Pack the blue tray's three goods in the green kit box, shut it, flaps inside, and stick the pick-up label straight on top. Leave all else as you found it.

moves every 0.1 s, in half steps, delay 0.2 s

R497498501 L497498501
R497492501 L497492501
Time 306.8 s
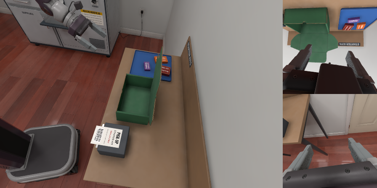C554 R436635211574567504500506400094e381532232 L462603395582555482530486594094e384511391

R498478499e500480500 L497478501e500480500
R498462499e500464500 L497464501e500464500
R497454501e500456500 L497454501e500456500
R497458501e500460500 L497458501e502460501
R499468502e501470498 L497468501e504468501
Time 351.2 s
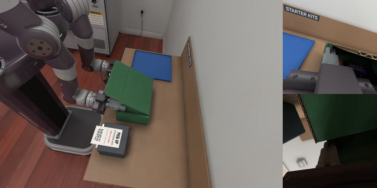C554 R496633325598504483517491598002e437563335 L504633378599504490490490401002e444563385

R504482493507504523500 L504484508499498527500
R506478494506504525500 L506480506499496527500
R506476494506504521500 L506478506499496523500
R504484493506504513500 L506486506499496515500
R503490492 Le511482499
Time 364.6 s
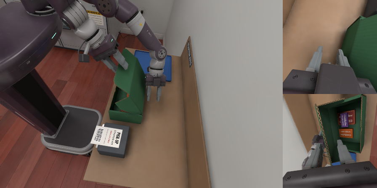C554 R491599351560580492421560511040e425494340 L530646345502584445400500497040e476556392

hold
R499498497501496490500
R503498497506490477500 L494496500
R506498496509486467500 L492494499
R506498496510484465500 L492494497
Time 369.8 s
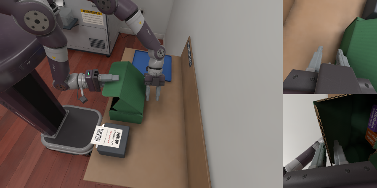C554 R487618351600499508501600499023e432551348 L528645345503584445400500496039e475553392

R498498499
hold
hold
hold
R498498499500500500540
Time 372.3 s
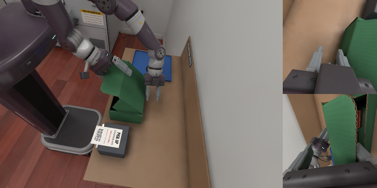C554 R492613350574567491434575508094e428509344 L528645345502584445400500496040e475553392

hold
R507510498499500496500
R513520498499500491500
R516526497497500489500
R515526499498500487500
R511528497499500489500
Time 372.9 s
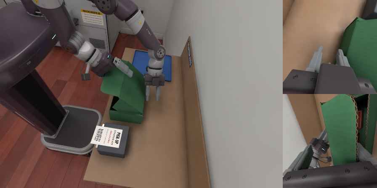C554 R493615349576565491436576508094e430512345 L528645345502584445400500496040e475553392

R511528499499500489500
R513528498499500489500
R518526497500500487500
R520524496498500487500
R520520496498500487500
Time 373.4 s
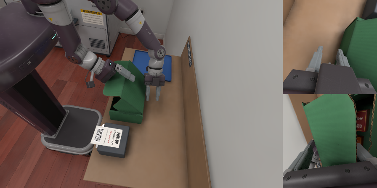C554 R497622349582557490444582507094e434523348 L528645345503584445400500496039e475553392

R511512497
hold
hold
R513500498499500491500
R527502494497500484500
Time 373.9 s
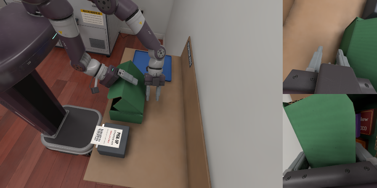C554 R501627349586550489450586506094e437530348 L529645345502584445400500496039e475553392

R534500494498500480500
R534498494499500478500
R529494495497500478500
R527492494497500478500
R527488496499500478500
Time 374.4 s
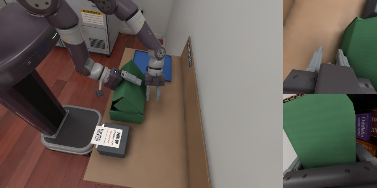C554 R507627348591539489461592505094e440537348 L529645345502584445400500496039e475553392

R522486497498500480500
R499488497498500487500
R472490501
R456490504499500502500
R450488504500500506500
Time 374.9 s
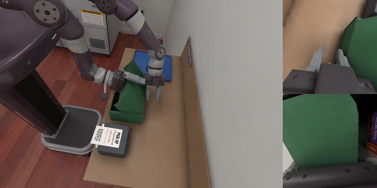C554 R512624347597523488477597503094e442544348 L528645345502584445400500496040e475553392

R444484504502500513500
R437478506504500520500
R434474508504502527500
R434468508502502530500
R435462506503500535500
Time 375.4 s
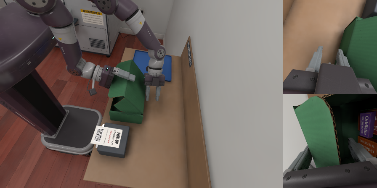C554 R499621348594532489468595504094e435534351 L528645345502584445400500496040e475553392

R437458504504500537500
R446460505503500535500
R454466504503500528500
R472480503501500517500
hold
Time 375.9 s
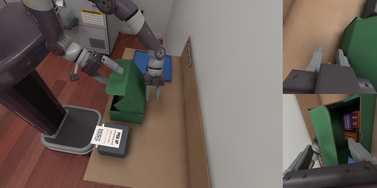C554 R483612350581558490442581507094e424511348 L528645345502584445400500496040e475553392

hold
hold
hold
hold
R496498499
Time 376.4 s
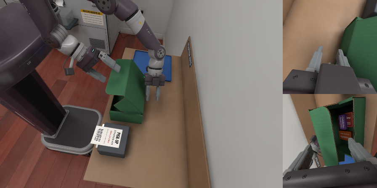C554 R480609351576564490436577507094e421506347 L528645345502584445400500496040e475553392

R494498498
hold
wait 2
R491476503503500511460
R488458504503498522460
R508460503504498525460
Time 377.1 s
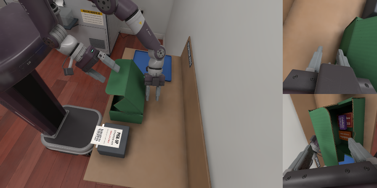C554 R480609350576564491436577507094e421505347 L528645345502584445400500496040e475553392

R534476499503498522477
R556490498503500518500
R560498497501500515500
R543516498
R520532498
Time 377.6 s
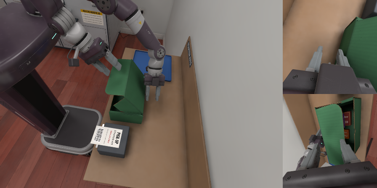C554 R485602350563577493423563508054e422495340 L528645345502584445400500496040e475553392

R503542499
R498546499
R498548499500500500500
R503548499
R509544499
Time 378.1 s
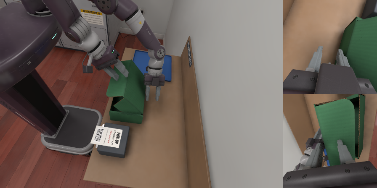C554 R491611350560580493421560509041e430502342 L528645345502584445400500496040e475553392

R511540497
R507524498
hold
R500500500
hold
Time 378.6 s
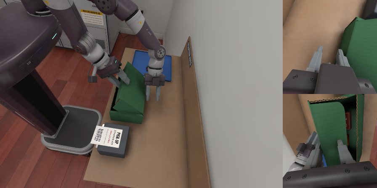C554 R493621349559580494420560509041e435511343 L528645345502584445400500496040e475553392

R500502500499500497500
R496514501498500487500
R491528501498500474500
R487534502497500465500
R485532501497500465500
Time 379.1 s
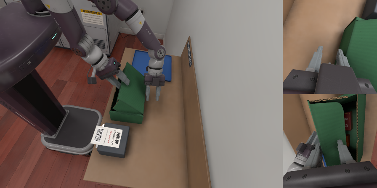C554 R493624350564576493424565508042e435513344 L528645345502584445400500496039e475553392

R485530501496500467500
R485528499497500472500
R489518501498500480500
Re494520500
hold
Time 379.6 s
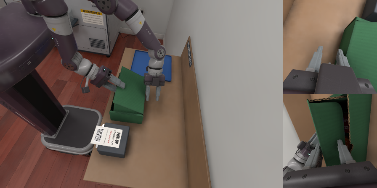C554 R490632350582556491444583506042e435530352 L528645345502584445400500496040e475553392

hold
L498470499500500500460
L496442501
L487430506500496500500
L475436513500490500500
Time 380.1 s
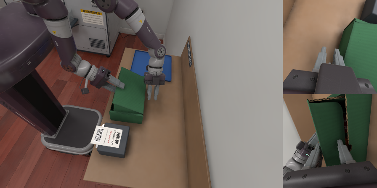C554 R489632350583554491446584506042e434532352 L528641345502584445400500496006e475551392

L454450525500482500500
L434464535500476500500
L421474541500472500500
L418478542501472503500
L423482540501474503500
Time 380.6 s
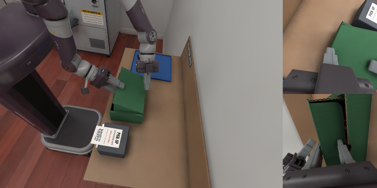C554 R489632350583554491446584506042e434532352 L518629351511583446402501481000e470530394

R496496499 L434488535502478501500
R479486499 L450504523502486501500
R461474497 L465522511
R458476482500498500500 L474532502499498502500
R466482457501496498500 L479536499
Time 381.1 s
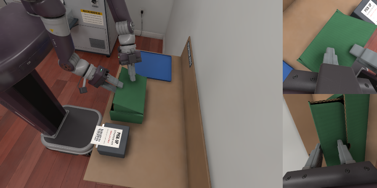C554 R487630350583554491446584506041e433531353 L502627360520584449407500463000e458518398

R478490446501494498500 L484532499
R489496465 L490516499
R494500485
hold
R497498501
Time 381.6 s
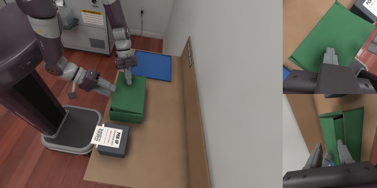C554 R480627342584554494446584504041e432527347 L499633360520584449407500463000e458523398

R498498499
hold
R496498486 L496502501
R491498459501496498500 L489514501
R484498427501494498500 L487518502
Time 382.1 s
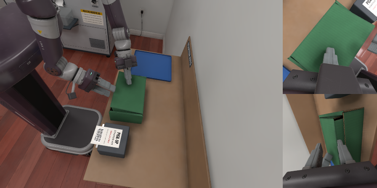C554 R480627342584554494446584504041e432527347 L498634360520584449407500463000e458523398

R478498402499492496500 L490512499502498501500
R474498388499490496500 L494504498
R474498384501490496500
R477502387501492490500
R481508399501494477500
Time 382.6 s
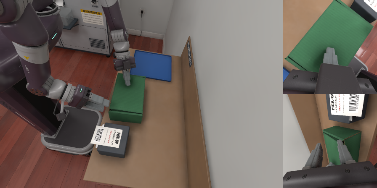C554 R476627319586552499448586500041e436529325 L497636360521584450407500462000e458525398

R486514422503496467500
R491514446501498465500
R493510470501500473500e484570442
R496504488501502485500e497538472 Le502502501
hold
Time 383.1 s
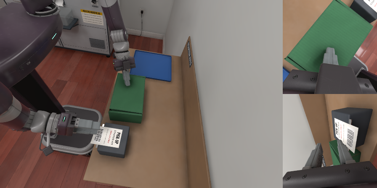C554 R472630298595531503469595499041e428543289 L497636360521584450407500462000e457525398

R499498502
hold
L499502502
L497506501
L496510501
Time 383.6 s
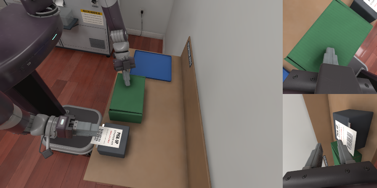C554 R471630297596527503473596499041e427548285 L497636360520584450407500462000e458525398

L494510500
L494512500
L494512500
L496512501
L497498501
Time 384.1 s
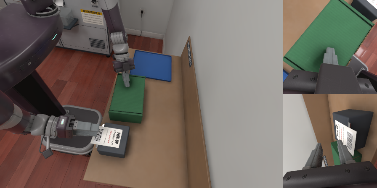C554 R471630297596527503473596499041e427548285 L496639360520584450407500462000e458527397

hold
hold
hold
hold
hold
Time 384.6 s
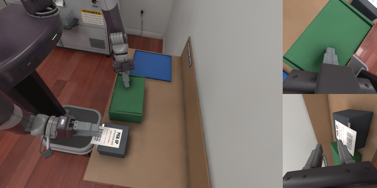C554 R471630297596527503473596500041e427548285 L496639360520584450407500462000e458527397

L499482502
L501464503
L512462508
L525468515
L542476527499502497500
L552478532
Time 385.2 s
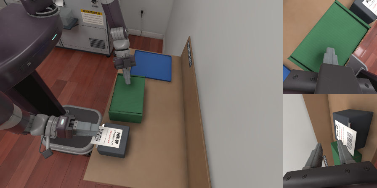C554 R471630297596527503473596500041e427548285 L498633361521584450408500462000e457522398

L549484529
L535488522
L517492512
hold
hold
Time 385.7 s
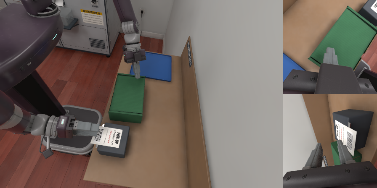C554 R471630297596528503472596499041e427548285 L509629367521584449407501463000e462521403

hold
B499500500
B490500500
B477500500
B467500500
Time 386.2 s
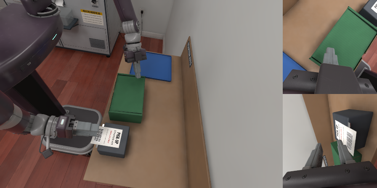C554 R471631297596528503472596500041e427548285 L509629367521584449407501463000e463521403

B469500500
L495496503 B482500500
hold
hold
hold
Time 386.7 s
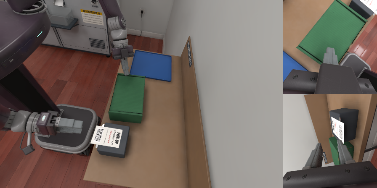C554 R456629299596526503474596499041e414548287 L494627369522583449407502463000e450521405

hold
hold
hold
L497498501
hold
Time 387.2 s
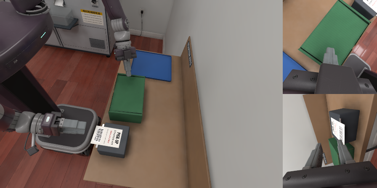C554 R459630299596527503473596499041e415548287 L497628369521584449407501463000e451521405

hold
hold
R497520501501500492489
R501544498501500485500
R505556497499500483500
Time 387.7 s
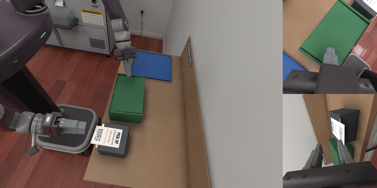C554 R459631299596527503473596499040e415548287 L497629369521584449407501463000e451521405

R508552496499500483500
R511536497499500489500
R515516499499500496500
R522504499
R522500499500500500500
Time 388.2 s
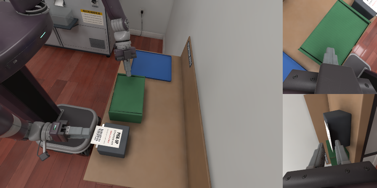C554 R462643298599514503486599499030e414567287 L497629369521584449407501463000e451521405

R516498497
hold
hold
R497498501
R499498502500500500490
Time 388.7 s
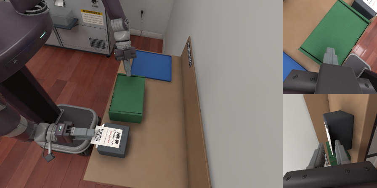C554 R466643297599514503486599499030e417568289 L497629369521584449407501463000e451521405

R502498501
R504498499
hold
hold
hold
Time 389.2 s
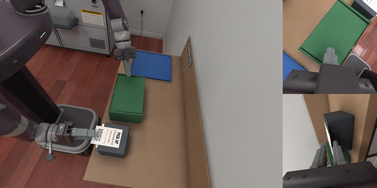C554 R467643297599514503486599499020e417568289 L497629369521584449407501463000e451521405

hold
hold
R499498502
hold
R499498502
hold
hold
R499498502500500500480
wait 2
R497498501
hold
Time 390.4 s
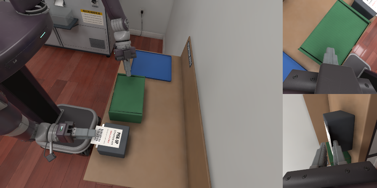C554 R467643298599514503486599499017e418568289 L497629369521584449407501463000e451521405

hold
hold
hold
hold
hold
R497490501
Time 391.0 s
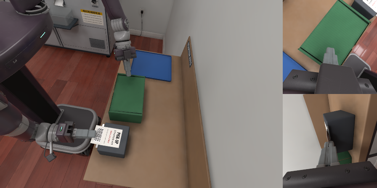C554 R467643298599514503486599500000e418568289 L497629369521584449407501463000e451521405

R497472501
R497456501
R497448501
R501438503
R503428505
